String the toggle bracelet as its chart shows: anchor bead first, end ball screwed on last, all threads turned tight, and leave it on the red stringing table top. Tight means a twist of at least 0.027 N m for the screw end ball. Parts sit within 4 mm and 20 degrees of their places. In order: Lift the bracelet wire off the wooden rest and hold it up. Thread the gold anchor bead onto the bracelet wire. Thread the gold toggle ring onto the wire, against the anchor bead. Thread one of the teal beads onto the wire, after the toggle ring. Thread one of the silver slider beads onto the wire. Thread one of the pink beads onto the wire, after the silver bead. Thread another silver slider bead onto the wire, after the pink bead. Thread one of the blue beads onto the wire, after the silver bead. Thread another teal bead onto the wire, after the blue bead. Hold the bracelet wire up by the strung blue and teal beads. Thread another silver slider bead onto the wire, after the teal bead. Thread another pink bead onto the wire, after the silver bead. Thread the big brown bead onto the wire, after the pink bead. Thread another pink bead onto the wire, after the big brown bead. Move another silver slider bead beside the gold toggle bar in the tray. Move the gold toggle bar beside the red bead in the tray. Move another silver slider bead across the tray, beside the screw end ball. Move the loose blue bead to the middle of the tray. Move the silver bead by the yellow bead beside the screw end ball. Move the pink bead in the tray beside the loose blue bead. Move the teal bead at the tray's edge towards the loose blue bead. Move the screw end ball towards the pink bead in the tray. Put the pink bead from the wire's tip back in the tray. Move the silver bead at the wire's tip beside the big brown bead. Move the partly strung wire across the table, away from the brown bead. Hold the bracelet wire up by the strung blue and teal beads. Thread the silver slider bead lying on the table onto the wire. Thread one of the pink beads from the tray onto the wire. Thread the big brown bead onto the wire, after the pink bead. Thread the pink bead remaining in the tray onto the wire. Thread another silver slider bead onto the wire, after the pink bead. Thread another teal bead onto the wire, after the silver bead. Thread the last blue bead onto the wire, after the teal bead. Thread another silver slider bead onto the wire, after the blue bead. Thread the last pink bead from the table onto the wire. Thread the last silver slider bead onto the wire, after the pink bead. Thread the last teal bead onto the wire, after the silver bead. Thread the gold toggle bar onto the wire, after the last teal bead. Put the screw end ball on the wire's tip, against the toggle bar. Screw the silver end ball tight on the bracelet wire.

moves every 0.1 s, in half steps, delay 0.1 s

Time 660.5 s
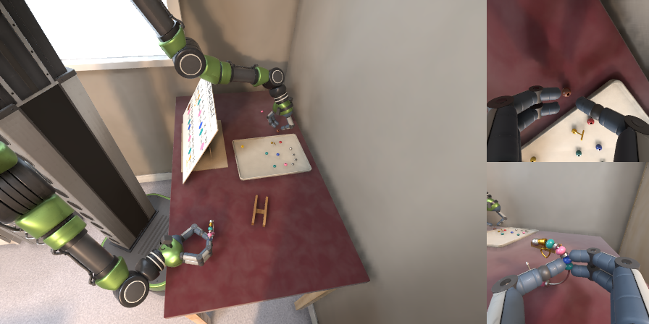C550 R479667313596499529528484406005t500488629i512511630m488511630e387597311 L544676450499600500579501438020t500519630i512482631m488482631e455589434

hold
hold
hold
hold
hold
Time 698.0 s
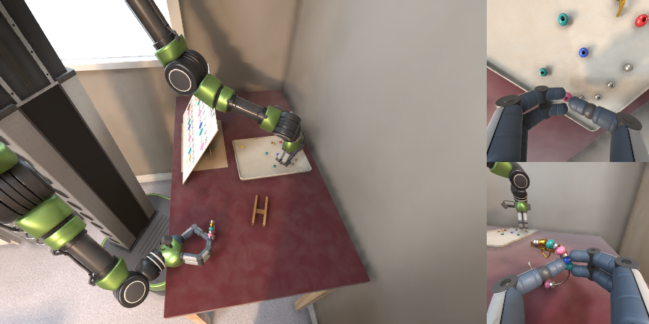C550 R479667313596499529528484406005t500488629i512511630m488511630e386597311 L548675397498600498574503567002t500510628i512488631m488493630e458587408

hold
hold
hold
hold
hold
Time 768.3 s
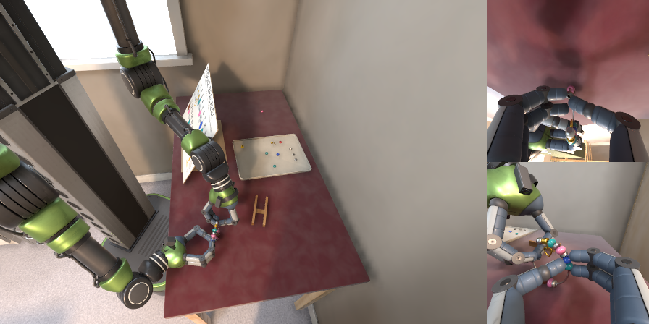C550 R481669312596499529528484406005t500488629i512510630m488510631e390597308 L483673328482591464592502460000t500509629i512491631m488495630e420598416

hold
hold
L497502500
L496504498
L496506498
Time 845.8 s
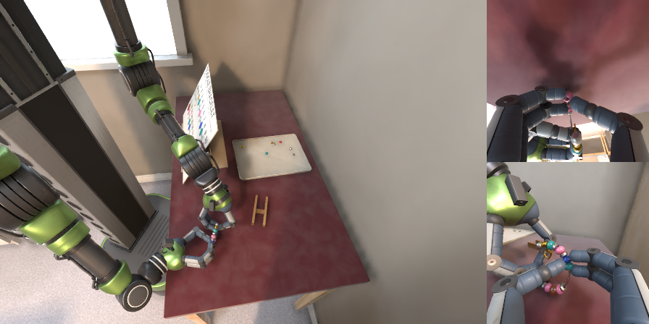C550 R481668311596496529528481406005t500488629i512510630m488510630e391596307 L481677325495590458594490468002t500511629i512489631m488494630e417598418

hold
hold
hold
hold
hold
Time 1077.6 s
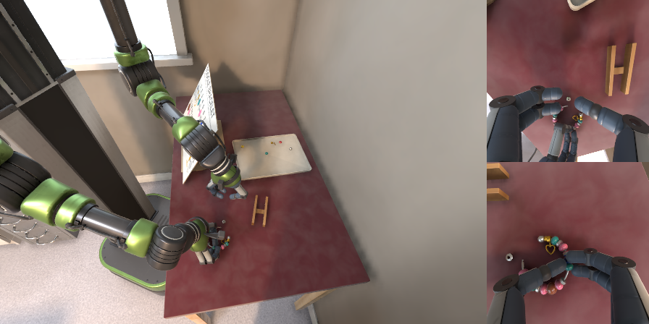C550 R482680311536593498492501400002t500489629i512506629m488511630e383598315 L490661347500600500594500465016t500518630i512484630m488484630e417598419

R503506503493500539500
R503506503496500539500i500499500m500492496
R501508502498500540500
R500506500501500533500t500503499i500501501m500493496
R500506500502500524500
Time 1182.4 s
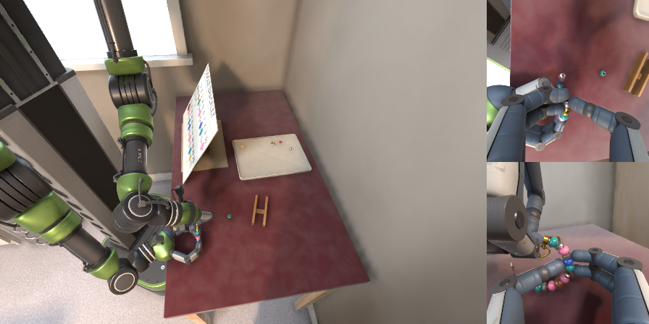C550 R471674315599502515514505401008t500487629i512513630m488513631e385598312 L468664325515596525597480516000t500509629i512494630m488490631e423592389

hold
Rt500503499i500496499m500496498
Rt500505498i500495498m500496498
Rm500496498
Rm500496498
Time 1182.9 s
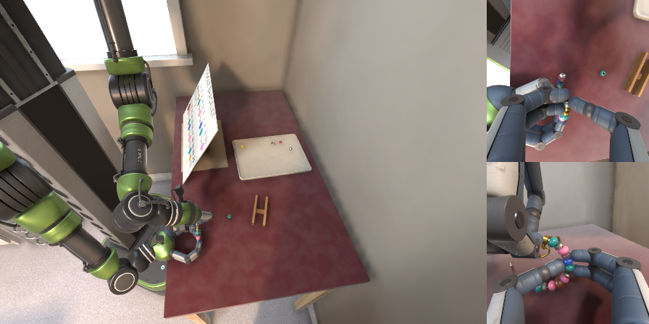C550 R471674315599502515514505401007t500488629i512512631m488512630e385598312 L468664325515596525597480516000t500509629i512494630m488490631e423592389

hold
hold
hold
Lt500499500m500502499
Lt500499500m500501500
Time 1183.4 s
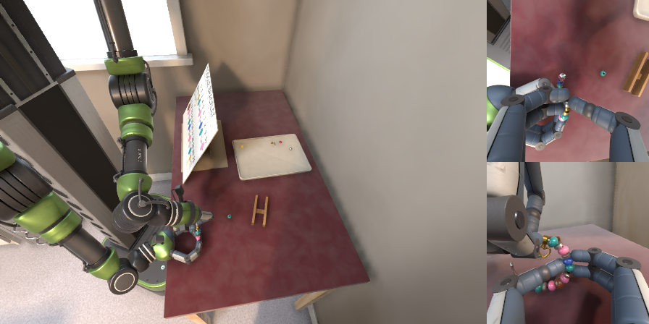C550 R471674315599502515514505401006t500488629i512512631m488511630e385598312 L468664325515596525597480516000t500509629i512494630m488490631e423592389

Lt500501500i500499500m500499500
Lt500503500i500497500m500497500
Lt500504500i500496500m500496500
Lt500506500i500493500m500494500
Lt500505500i500493501m500497500
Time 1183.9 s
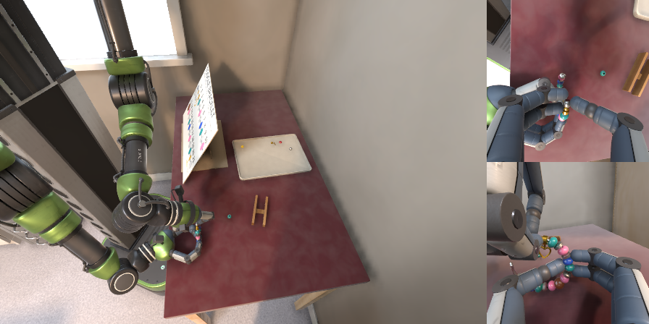C550 R471674315599502515514505401006t500488629i512512631m488511630e385598312 L468664325515596525597480516005t500512629i512492630m488487631e423592389

hold
hold
hold
hold
hold
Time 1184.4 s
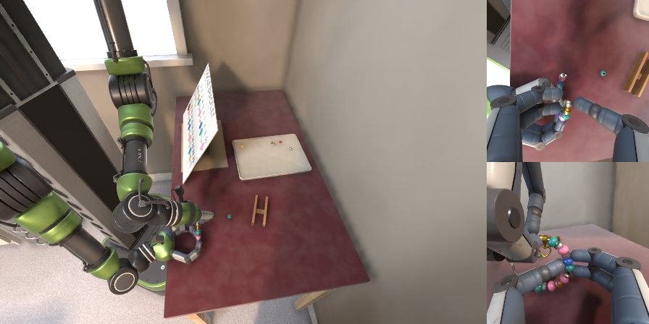C550 R471674315599502515514505401006t500488629i512512631m488511630e385598312 L468664325515596525597480516015t500517630i512485630m488484631e423592389

hold
hold
hold
hold
hold
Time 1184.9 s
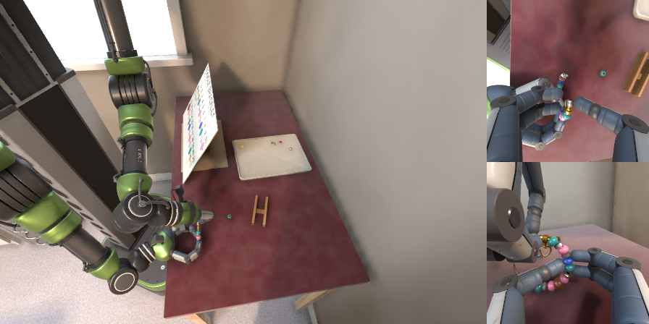C550 R471674315599502515514505401006t500488629i512512631m488511630e385598312 L468664325515596525597480516015t500517630i512485630m488484631e423592389

hold
hold
Ri500495497m500497499
hold
hold
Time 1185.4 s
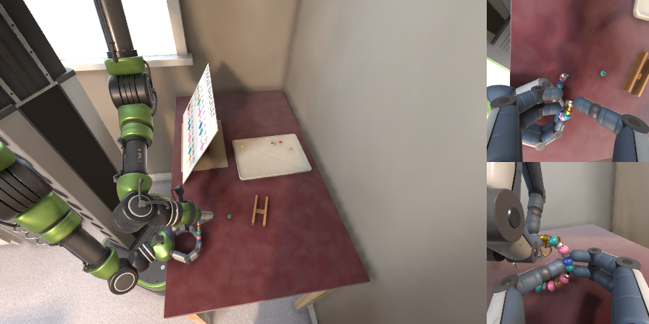C550 R471674315599502515514505401006t500488629i512512630m488511630e385598312 L468664325515596525597480516015t500517630i512485630m488484631e423592389

hold
hold
hold
hold
hold
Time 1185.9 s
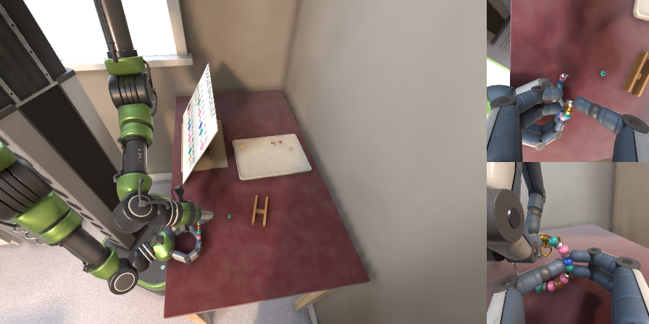C550 R471674315599502515514505401006t500488629i512511630m488511630e385598312 L468664325515596525597480516015t500517630i512485630m488484631e423592389

hold
hold
hold
hold
hold
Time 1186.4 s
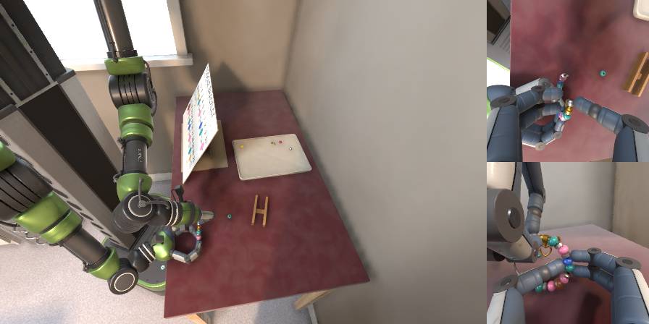C550 R471674315599502515514505401006t500488629i512511630m488511630e385598312 L468664325515596525597480516015t500517630i512485630m488484631e423592389

hold
hold
hold
hold
hold
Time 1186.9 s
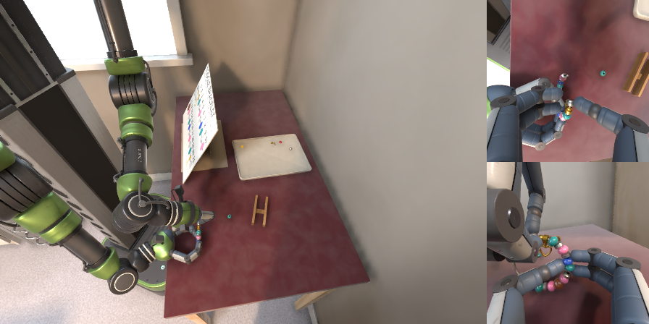C550 R471674315599502515514505401006t500488629i512511630m488511630e385598312 L468664325515596525597480516015t500517630i512485630m488484631e423592389

hold
hold
hold
hold
hold
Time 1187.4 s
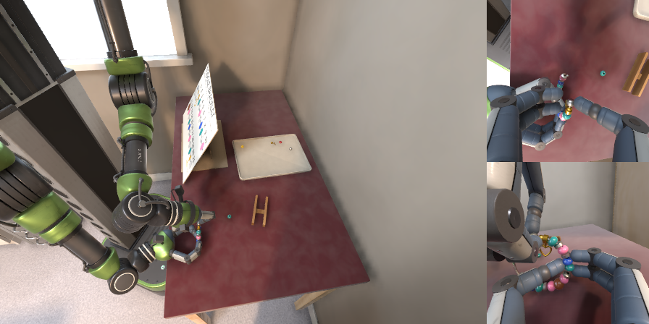C550 R471674315599502515514505401006t500488629i512511630m488511630e385598312 L468664325515596525597480516015t500517630i512485630m488484631e423592389

hold
hold
hold
hold
hold
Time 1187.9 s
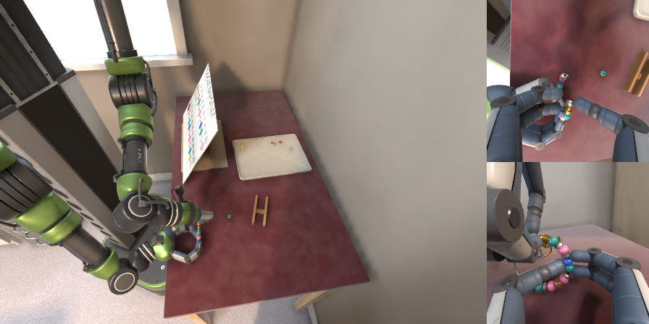C550 R471674315599502514514505401006t500488629i512511630m488511630e385598312 L468664325515596525597480516015t500517630i512485630m488484631e423592389

hold
hold
hold
hold
hold
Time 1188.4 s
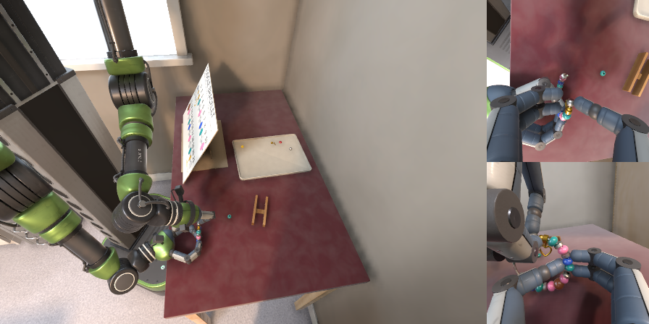C550 R471674315599502515514505401006t500488629i512511630m488511630e385598312 L468664325515596525597480516015t500517630i512485630m488484631e423592389

hold
hold
hold
hold
hold
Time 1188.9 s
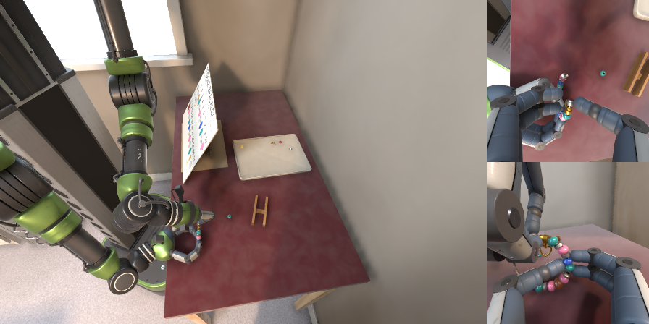C550 R471674315599502514514505401006t500488629i512511630m488511630e385598312 L468664325515596525597480516015t500517630i512485630m488484631e423592389

hold
hold
hold
hold
hold
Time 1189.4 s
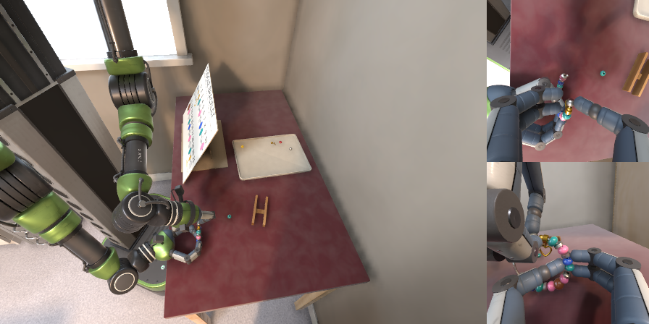C550 R471674315599502515514505401006t500488629i512511630m488511630e385598312 L468664325515596525597480516015t500517630i512485630m488484631e423592389

hold
hold
hold
hold
hold
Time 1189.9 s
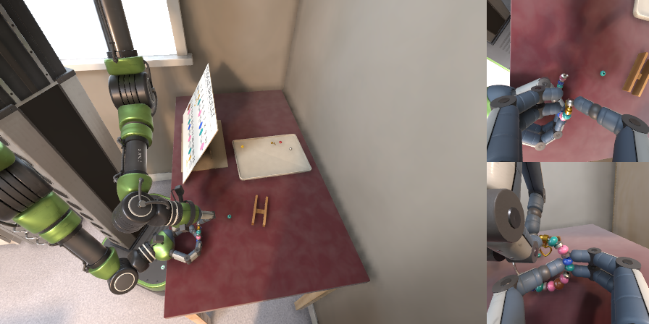C550 R471674315599502515514505401006t500488629i512511630m488511630e385598312 L468664325515596525597480516015t500517630i512485630m488484631e423592389

hold
hold
Lt500497500i500502500m500503500
Lt500495500i500505500m500505500
Lt500495500m500505500
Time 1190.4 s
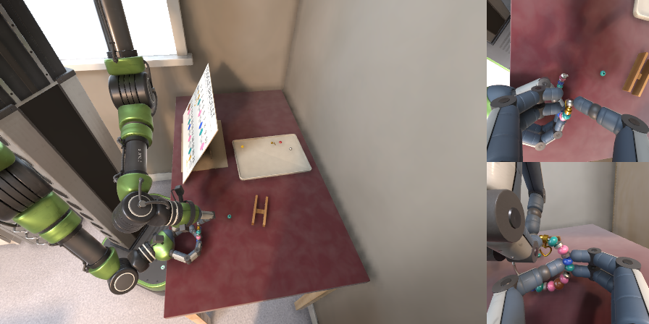C550 R471674315599502515514505401006t500488629i512511630m488511630e385598312 L468664325515596525597480516013t500515630i512486631m488485631e423592389

Lt500495500i500505500m500505500
Lt500495500i500505500m500505500
Lt500500499i500505500m500501500
Lt500501500i500505500m500500499
Lt500498498i500500499m500503498
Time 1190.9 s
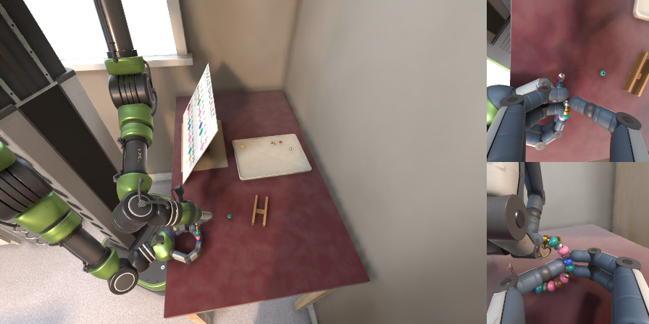C550 R471674315599502514514505401006t500488629i512511630m488511630e385598312 L468664325515596525597480516003t500511630i512493631m488490632e423592389

hold
Rt500505497i500496498 Lt500496499
hold
hold
L500498500503500500500i500501500
